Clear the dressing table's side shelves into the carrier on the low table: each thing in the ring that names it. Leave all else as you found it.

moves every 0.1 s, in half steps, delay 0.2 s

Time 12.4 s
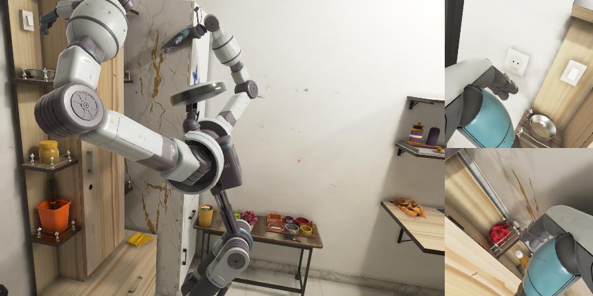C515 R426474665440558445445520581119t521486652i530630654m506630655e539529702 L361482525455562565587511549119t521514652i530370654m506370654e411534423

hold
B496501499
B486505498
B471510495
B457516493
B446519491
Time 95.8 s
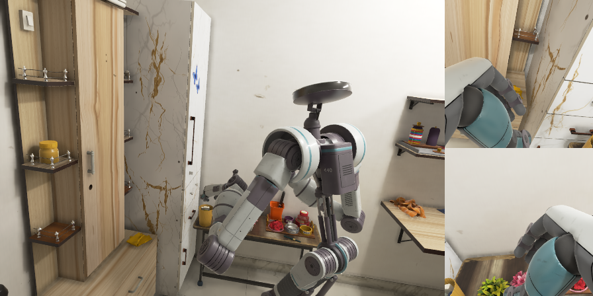C515 R572681694436574522532500595050t521523653i530593654m506593654e696690623 L494681630492574566599500512025t522465653i530420654m506419654e512674486

B500500548
B500500538
B500500529
B500500519
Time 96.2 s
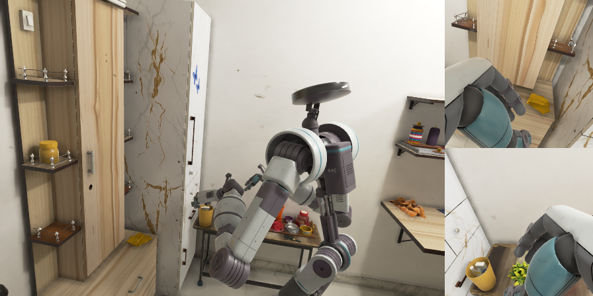C515 R552681685434574512518500598050t521523653i530593654m506593654e686690633 L485681610482574564596500527025t522465653i530420654m506419654e523674472

B501500509
B504503509
B510510520
B518519537
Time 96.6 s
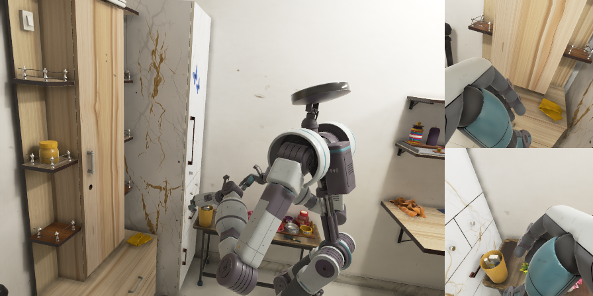C515 R546681682433574508513500599050t521523653i530593654m506593654e682690636 L482681604479574563595500532025t522465653i530420654m506419654e526675468

B526527552
B531532563
B535536571
B536538575
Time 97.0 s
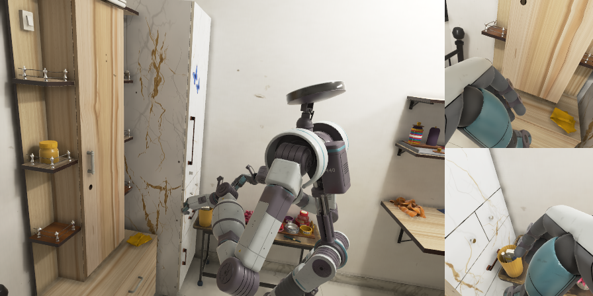C515 R522681672432573501502500600050t521523653i530593654m506593654e659690641 L467681587472574560591500542025t522465653i530420654m506419654e525675455

B535538575
B533536569
B529531560
B523524548
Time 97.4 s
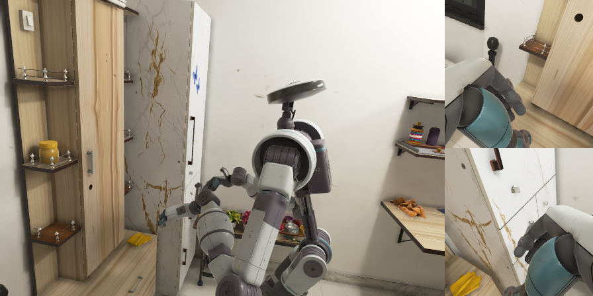C515 R475681643434574486479500598050t521523653i530593654m506593654e620690644 L441681548459575553579500561025t522465653i530420654m506419654e527675434

B516516533
B508508517
hold
hold
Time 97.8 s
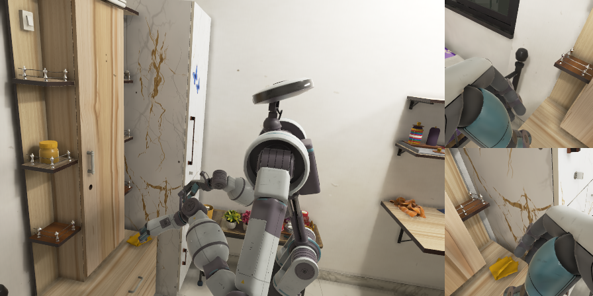C515 R457681626436574479470500595050t521523653i530593654m506593654e601690642 L432681529454574549572499569025t522465653i530420654m506419654e530674424

hold
hold
hold
hold
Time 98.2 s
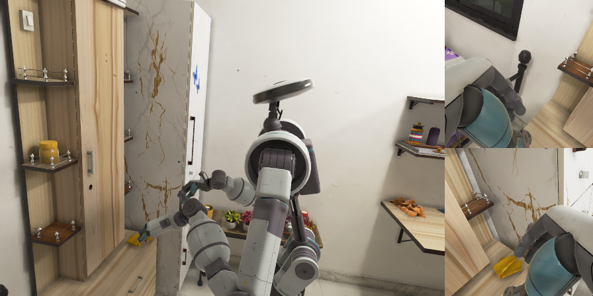C515 R458681627436574479469500595050t521523653i530593654m506593654e601690643 L433681529454574548572500569025t522465653i530420654m506419654e530675425

hold
hold
R486478509500502502500t500502500i500498500m500498500 L478484505t500503500i500496500m500497500
R471454517500504506500t500505500i500496500m500496500 L452468510502498502500t500507500i500493500m500493500
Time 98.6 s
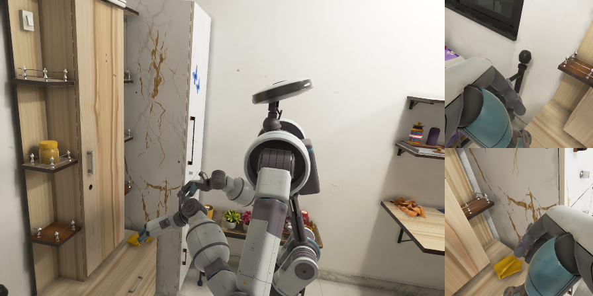C515 R457681626436574479469500595050t521523653i530593654m506593654e601690643 L433681529454574548572500569025t522465653i530420654m506419654e530675425

R451428528498506510500i500496500m500496500e428508507 L425450517504498504500t500509500i500491500m500491500e435508538
R443420534498508510500t500504500i500496500m500496500e412506509 L413446521504498504500t500507500m500493500e422504543
R441408538498510510500t500499500i500501500m500501500e400502510 L405436522502498504500e414500547
R441408536498510512500t500504499i500497500m500499500e398500506 L407434520502496504500e416498551
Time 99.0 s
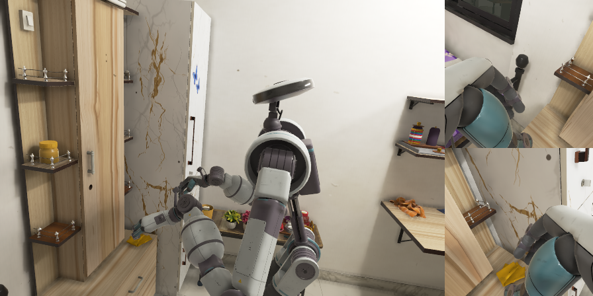C515 R451671630432571481472500596042t522527653i530589654m506589654e589691644 L423674531452573549571500570040t521472653i530412654m506411654e519676431

R441406534498508512500t499500500i500499500e398496508 L411428519504496506500e420494551
R441408534498508512500t500501500i500499500m500500501e398492508 L415426519506496506500e422492549
R441406536498510512500t501507499i500496499m500498500e396484508 L421418519506496508500e426486549
R441410536498510512500t500500501i500499500m500499500e398480506 L427416517506496508500e428484549
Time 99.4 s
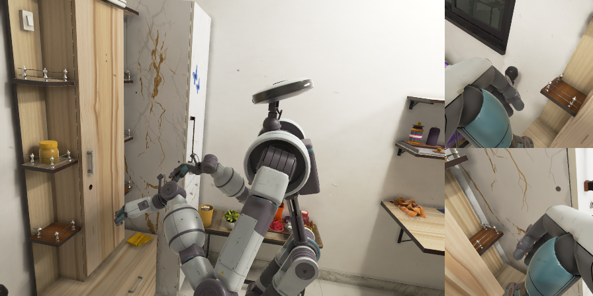C515 R439652638426565484478499598039t521529653i530587654m506588654e568690645 L404661535449570549570500572044t521474653i530410654m506409654e502675442

R441408536498508512500t500501500e398476506 L435408516506494510500e432482549
R441408534498508512500t500505499i500496499m500497499e400472506 L442404514508492512500e434480549
R441406534498510512500t500499500i500501500m500499500e402466508 L450396514508492512500e438476546
R441408536498510512500e404462506 L458394512510492512500e440474546
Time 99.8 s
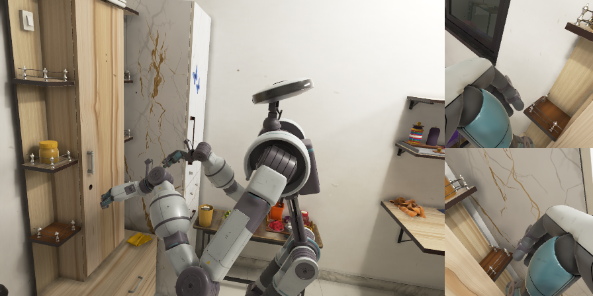C515 R425631646419558488485499599033t522532653i530584654m506586654e548686647 L388640539442564551567501575044t521474653i530410654m506409654e488671452

R441408536498510512500i500503501e408458505 L464392511511492514500e442472544
R441408536498510512500e412456505 L468394511511492514500e444472544
R441406536501510514500e414452505 L468390509511492514500e444466546
R441408536500508512500e418450503 L470390509511492514500e444462546
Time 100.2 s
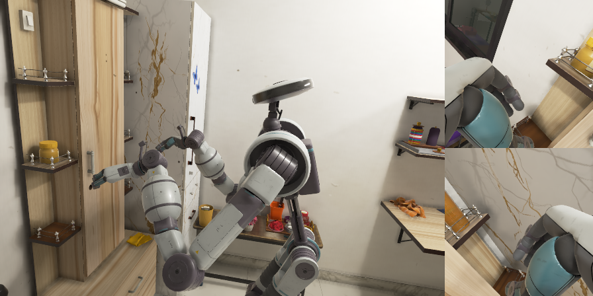C515 R414615652415552493491499600036t521530653i530586654m506586654e529677648 L381622541436557551563501578044t521474653i530410654m506409654e476666461

R441410534498508512500e422448503 L470394511511492514500e444460546
R443410532498508512500e424444503 L470394511509492514500e446456546
R449422530498508512500e436450502 L474406509508492512500e454460542
R457434526498508510500e448456500 L478420507508494510500e461464535
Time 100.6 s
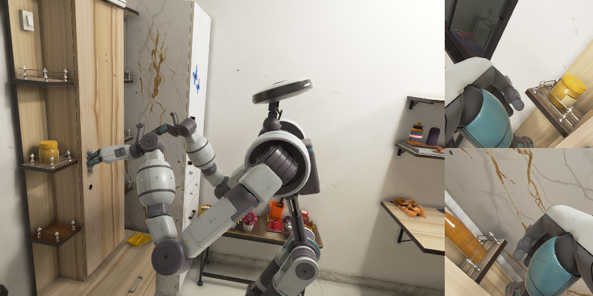C515 R402596660411545497497500600037t521530653i530586655m506586654e512666649 L374599543428547551559501581044t521474653i530410654m506409654e465657470

R469448519500506508500 L484440507506494508500e473472527
R478460513500504506500 L488456504504496506500e481478519
R488480506 L494478502
hold
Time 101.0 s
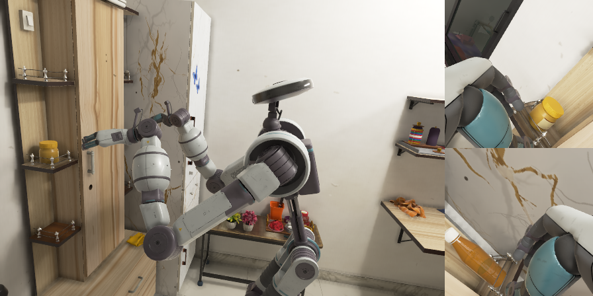C515 R394584665408540501501500600037t521530653i530586655m506586654e504659649 L370584545423540550555500584044t521474653i530410654m506409654e459651476

hold
hold
hold
hold
R502502502
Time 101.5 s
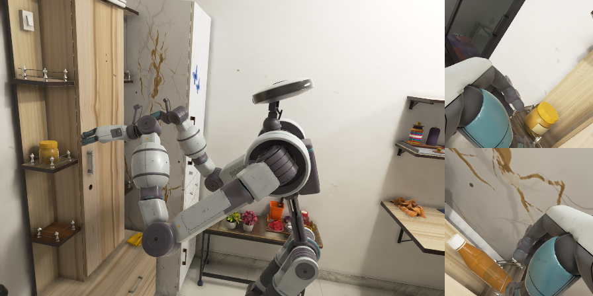C515 R393582665408539501502500600037t521530653i530586655m506586654e503658649 L369582545423539550555500584044t521474653i530410654m506409654e458651476

L502500502
hold
hold
hold
R480490513500506494500t500498500i500502500m500502500 L478500497496508498500t500502500i500498500m500499500
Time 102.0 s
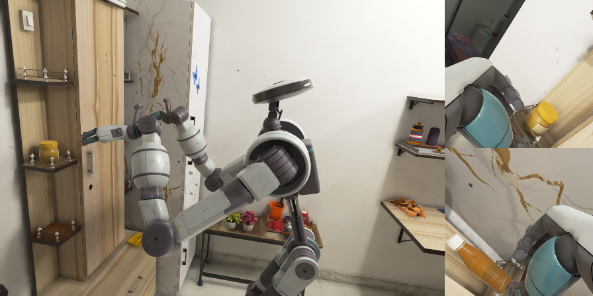C515 R393582666408539501502500600037t521530653i530586655m506586654e503658649 L370582545423539550555500584044t521474653i530410654m506409654e458651477

R461478527500510488500t500495500i500505500m500506500 L454500494492518496500t500505500i500495500m500495500
R439466540499514482500t500492500i500508500m500509500 L430500491488526492500t500508500i500492500m500492500e487470464
R428468545499516480500t500490500i500510500m500510500 L416504489486532491500t500510500i500490500m500490500e483460461
R424472545497516480500t500489500i500511500m500510500 L410500489484534491500t500511500i500489500m500489500e479452463
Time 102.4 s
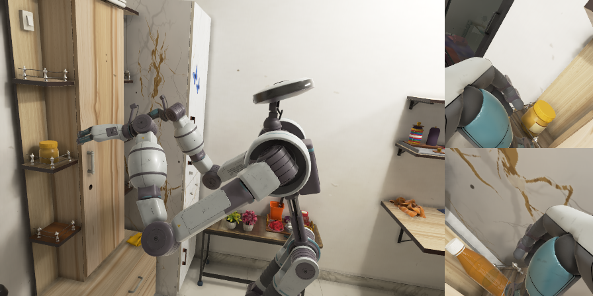C515 R387579670411545506507500600047t521525653i530592655m506592654e496650649 L362582545429544555563503578054t521479653i530405654m506404655e457648473

R425482541497514484500t500488500i500511500m500510500 L410500489484536491500t500511500i500489500m500489500e477450469
R431498531500510488500t500491500i500508500m500508500 L412498491484536491500t500510500i500491500m500491500e473446475
R435512522500506492500m500505500 L412498491484536491500e471440483
R440522514500504496500 L412498491484534491500e468434493
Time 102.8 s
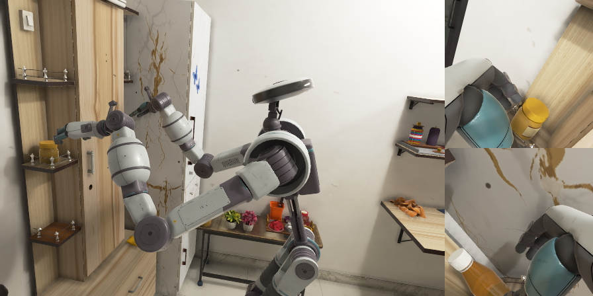C515 R371576679419557514517500599075t521511653i530606655m506605654e485635649 L343584543450557565581506558084t521494653i530390654m506390655e452638467

R444526510 L410498491484534491500
R448532506 L412506493484534493500
R450528504 L418512501486530495500
R456524504e494490496 L438530514490520496500
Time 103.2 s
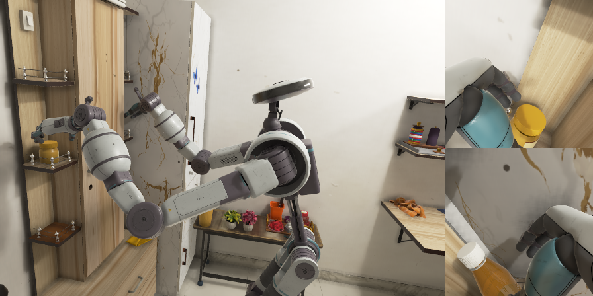C515 R361581681420558515518500598077t521510653i530606655m506606654e481631646 L329584542468567567592505539086t521496653i530389654m506389655e445624468

R462524503e498486512 L461548525496510498500
R470520505e501484520 L479554529
R476516505e501486516 L489548526
R486508501e500492508 L493536522
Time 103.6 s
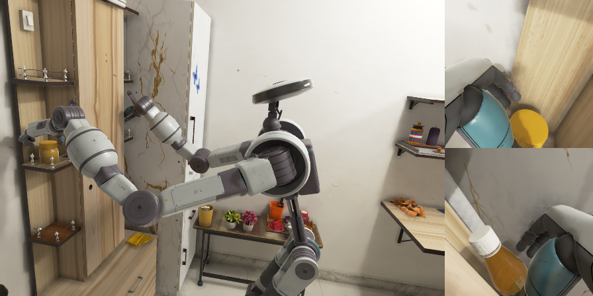C515 R353586682420558515518500598077t521510653i530606655m506606654e480628647 L320593546476571567595504529086t521496653i530389654m506389655e443621473

L495530518
L496520510
hold
hold
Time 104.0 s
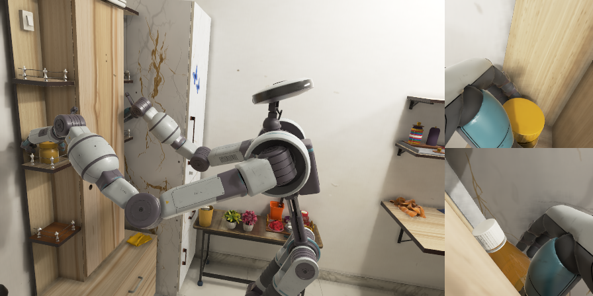C515 R351587682419557515518500598077t521510653i530606655m506606654e480627648 L318599550476570567595505530086t521496653i530389654m506389655e443624475

hold
R500500500
Rt500505500i500497500m500497500 Lt500496500i500505500m500503500
Rt500506500i500495500m500495500 Lt500492500i500508500m500507500
Rt500506500i500495500m500495500 Lt500490500i500510500m500510500
Rt500505500i500495500m500495500 Lt500489500i500510500m500511500
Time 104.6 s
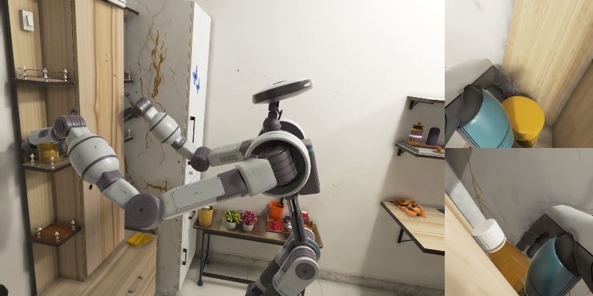C515 R351587682419557515518500598070t521513653i530604655m506604654e480627648 L318599550475570567595505530079t521492653i530394654m506392655e443624475

Rt500504500i500495500m500495500 Lt500496500i500505500m500511500
Rt500504500i500495500m500495500 Lt500504500i500505500m500501500
Rt500504500i500495500m500495500 Lt500498500i500501500m500501499
Rt500504500i500495500m500495500 Lt501489499i500505500m500502499
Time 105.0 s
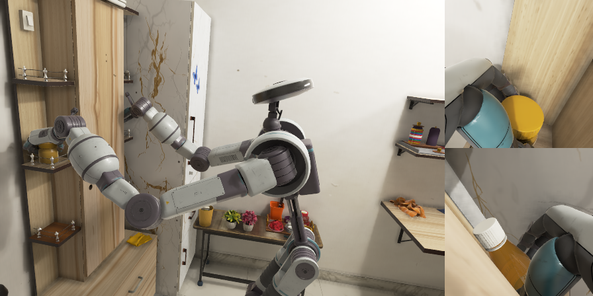C515 R351587682419557515518500598061t522518653i530598655m506598654e480627648 L318599550475570567595505530065t521487653i530402654m506401655e443624475

Rt500504500i500495500m500495500 Lt501482499i500509499m500506499
Rt500498500i500495500m500495500 L500500500t501482498i500510499m500508499
Rt500502500i500498500m500499500 Lt501481498i500512498m500510498
Rt500511499i500495499m500499499 Li500512498m501511498
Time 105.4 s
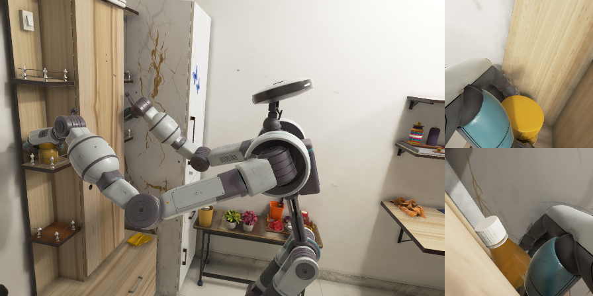C515 R351587682419557515518500598053t522520653i530592655m506593655e480627648 L318599550475570567595505530061t522484653i530405654m506400654e443624475

Rt501520497i500492498m500497499
Rt501520497i500490498m500495499 Lt500480498
R500486500t502520497i500487498m500493499 L500488500
R500464500m500492499 L500464500
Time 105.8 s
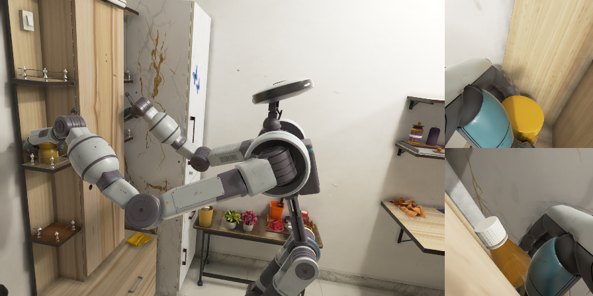C515 R351587682419557515518500598050t521522653i530591654m506592654e480627648 L318599550475570567595505530060t522484653i530406654m506401654e443624475

R502440500m500492498 L502440500498500500500
R504428500 L504428498
R522436495 L522438495
R550452486e507496514 L552454490e505496472
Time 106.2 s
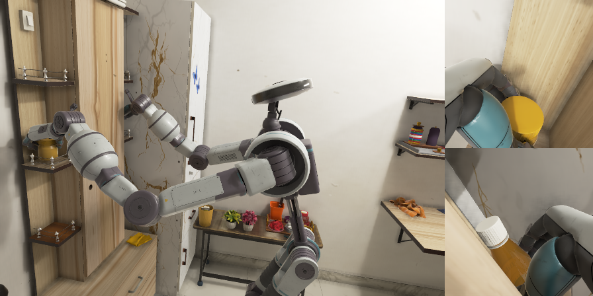C515 R351579682419557515518500598048t521523653i530590655m506591655e478621648 L318591550476571566595505530060t521484653i530406654m506401654e441618476

R579472479e521526523 L581474485
R597482476e529540525 L597484482
R607492474e533548521 L605490482
R607502472e537550519 L607492482
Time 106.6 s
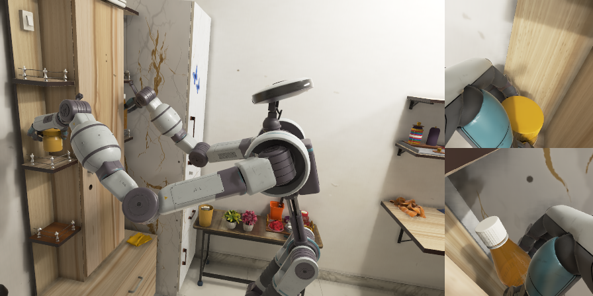C515 R361570679419557515518500598048t521523653i530590655m506591654e481624651 L329583548475571566595505530060t521484653i530407654m506401654e444621469

R597526472500498498500e541558516 L605504482
R579558471500494498500e550574512 L601522482t502480498
R553592476500488498500e562588510 L588554489500500498500
R529608483500480498500e572592509 L564580498500498498500
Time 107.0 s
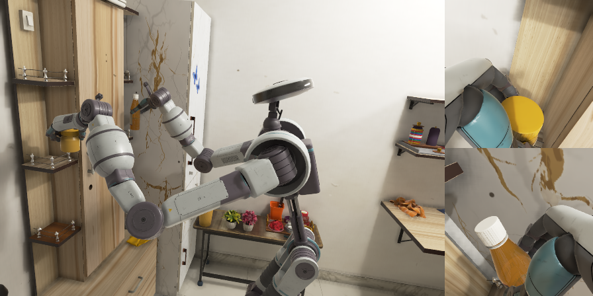C515 R382573674419557514517500599048t521523653i530590655m506591654e489637654 L350583544474571566595506531060t521484653i530407654m506401654e450629459

R514616491500476498500e578590511 L540602508500494498500
R508620494500474498500e582584511 L525612517500492498500
R508618494500474500500e588578511 L519616521500490498500
R510616492500472500500e590572511 L519612521500490498500
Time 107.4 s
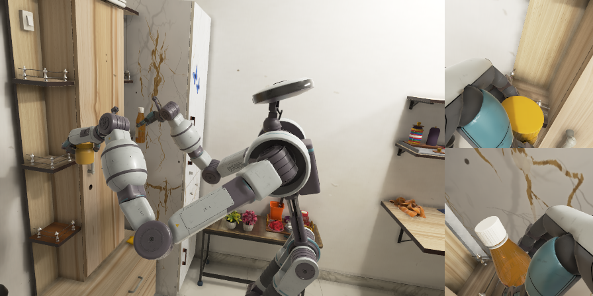C515 R387597670418558501501500600048t521523653i530590655m506591654e504654656 L362602545472571565594505534060t521485653i530407654m506402654e460643453

R512616490500472500500e592566511 L523612517500490500500
R516616489498474500500e594560510 L529614513500490500500
R521610485498476500500e596554508 L536608505500490500500
R535608481500478500500e600550506 L548604498500492498500
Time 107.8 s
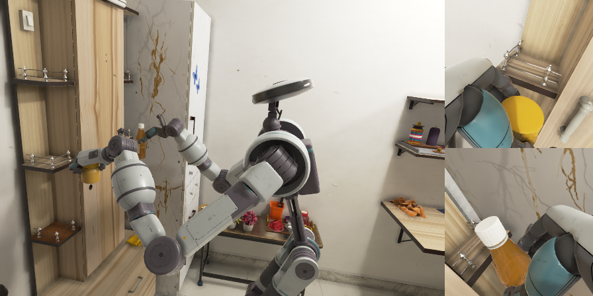C515 R389618667419558488485499599048t521523653i530590655m506591654e522668658 L366622548468571563591505540060t521485653i530407654m506402654e470655453

R549602474500480500500e604550504 L560600488498494500500
R565590468500484500500e606546500 L569592479498496500500
R575578463500488500500e606542496 L575584473
R583572459500490500500e608538492 L579578469500498500500
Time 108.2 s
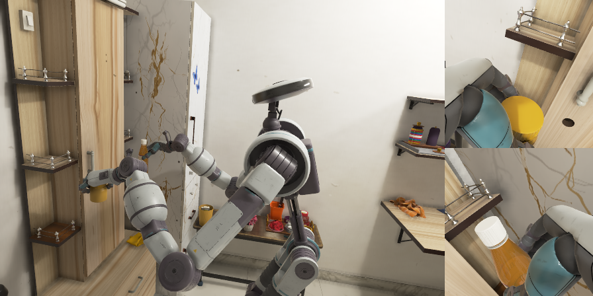C515 R396639663422558476471500596048t521523653i530590655m506591654e543677659 L375643547465571561589505545060t521485653i530407654m506402654e484666447

R587568459500492500500e610534490 L581578467t503480498m500509499
R591564459498494500500e612528486 L581576467500498498500
R591562459498494500500e611524482 L581574467500498498500
R588562457e613518480 L581576467
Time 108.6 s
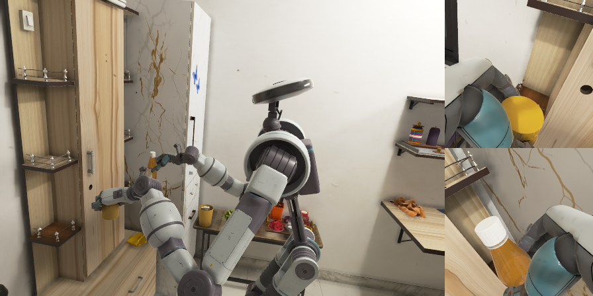C515 R413653654423557472465499594048t521523653i530590655m506591654e565685657 L391659541464571561589506546060t522485653i530407654m506402655e502672437

R588564457500494498500e613514478 L583578467500498500500
R588562457500494500500e615508476 L581574467
R591566459500494500500e619502474 L583578467500498498500
R589562459500494500500 L581574467
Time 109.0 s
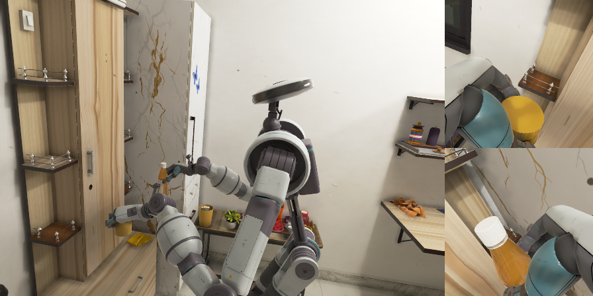C515 R433667645425557468461500592048t521523653i530590655m506591654e588688652 L409676533463571560588505547060t523485654i530407654m506402655e522674427

R589562459500494500500 L581574469500498500500
R587562459500494498500e615486466 L579576469t501480497m500509498e605494472
R583558461498494498500e607480468 L575570471500498500500e595490476
R571548465498494500500e591478473 L565560474e581488481
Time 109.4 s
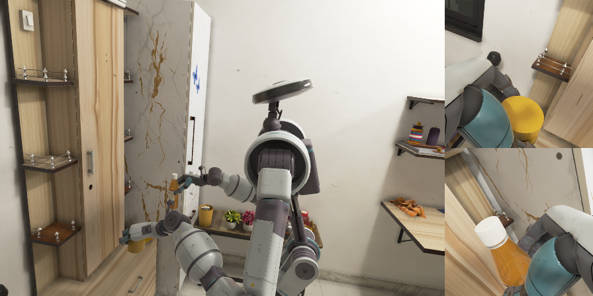C515 R449678637425557466458499591048t521523653i530590655m506591654e612686645 L424689528463571560588505548060t523485654i530407654m506402655e543674420

R557542474e575482473 L551548480e568492489
R541530480500498500500e553484480 L537536485500498500500e550494494
R526518489 L524522491
R512510494
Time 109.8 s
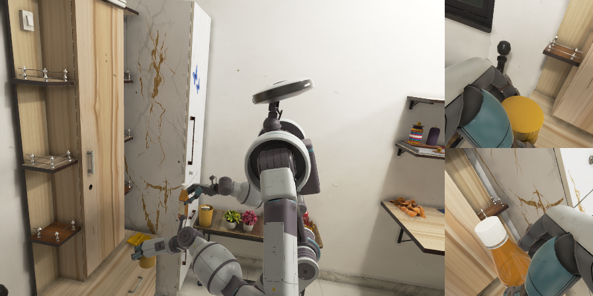C515 R464688630427557463455500589048t521523653i530590655m506591654e627683639 L437701522462571560587505549060t523485653i530407654m505402655e558672417

Lt500480498
L498498500
hold
hold
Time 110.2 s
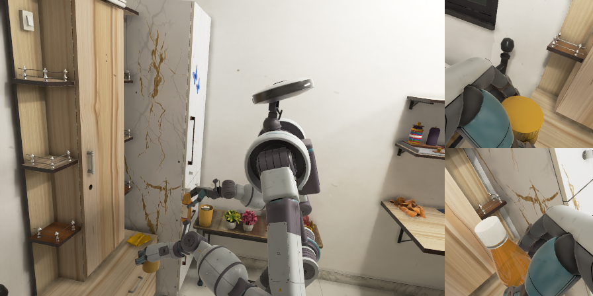C515 R465689630427557463455500589048t521523653i530590655m506591654e629682638 L438703522462571560587505549060t522485653i530407654m505402655e560672417

B499499496
B499497490
B498495482
B498494475
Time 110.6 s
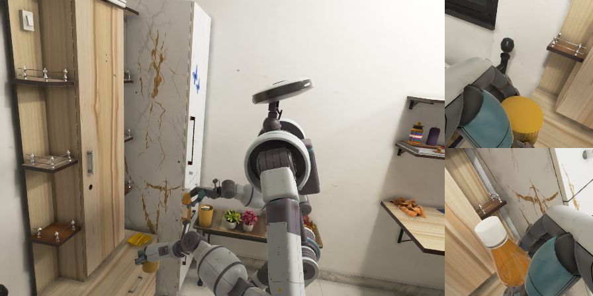C515 R466689630427558464456500590048t521523653i530590655m506591654e630682638 L438703523463571560587505549060t522485653i530407654m505402655e559672418

B497492467
B496490459
B495488452
B494487446
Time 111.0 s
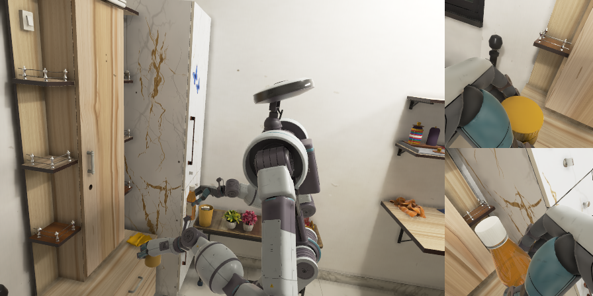C515 R476689643424558470464500593048t521523653i530590655m506591654e640682636 L438703538468571563591505541060t522485653i530407654m505402655e550672423

L502498500 B493485440
B492484434
B492483429
B492482424
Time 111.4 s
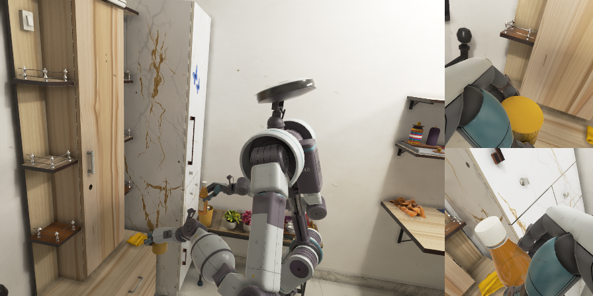C515 R494689660420558481477500597048t521523653i530590655m506591654e658682629 L443703562477571567596505528060t522485653i530407654m505402655e534672434

B491480420
B490479416
B490479414
R502498500 B490479411
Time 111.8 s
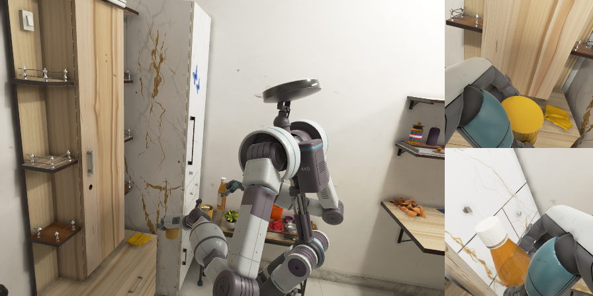C515 R526689681418558498498500600048t521523653i530590655m506591654e681682616 L455703596492571570600505507060t522485653i530407654m505402655e517672452

B489478410
B489478408
B489478408
B490478408
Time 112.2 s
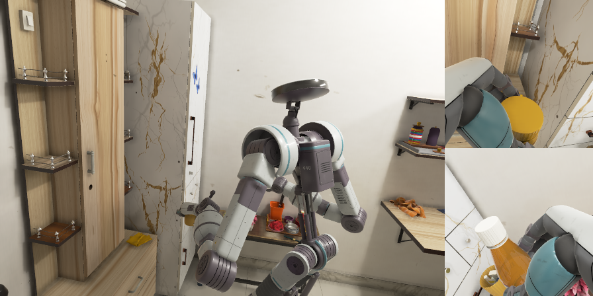C515 R568689697420558518523500597048t521523653i530590655m506591654e702682595 L478703632509571570598505482060t522485653i530407654m505402655e502672477

B490478410
B490479412
B490479414
Rt503519496i499488497 B490480417
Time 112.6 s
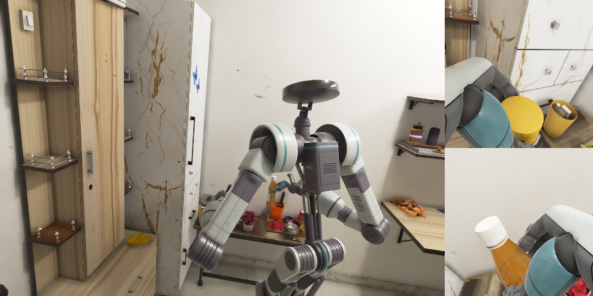C515 R613689702428557538547500589048t521523653i530590655m506591654e717682570 L510703661527571565590505458060t522485653i530407654m505402655e494672505

B491481420
B491482424
B492483429
B493484435
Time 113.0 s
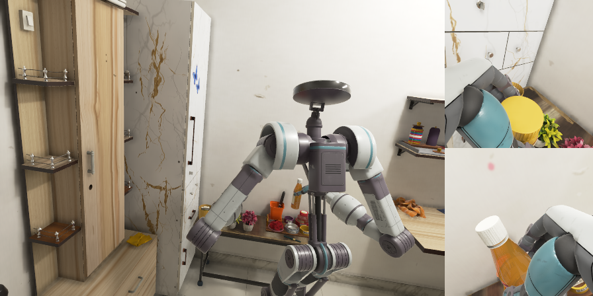C515 R659689694439557555567500574048t522523653i529590654m505591654e725682544 L548703682542571557577505436060t522485653i530407654m505402655e493672531

B494485441
B494487447
B495488453
B496490460
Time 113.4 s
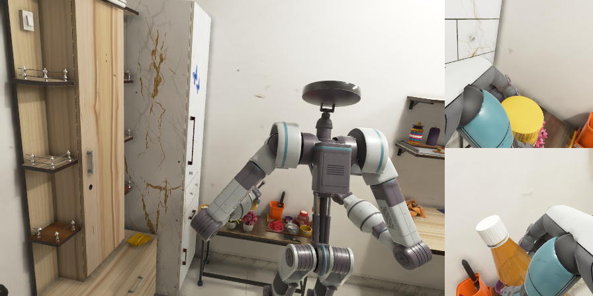C515 R687689684450557565579500561048t522523653i529590654m505591654e727682524 L576703689551571549565505424060t522485653i530407654m505402655e497672550

B497492467
B497494475
B498496483
B499498491
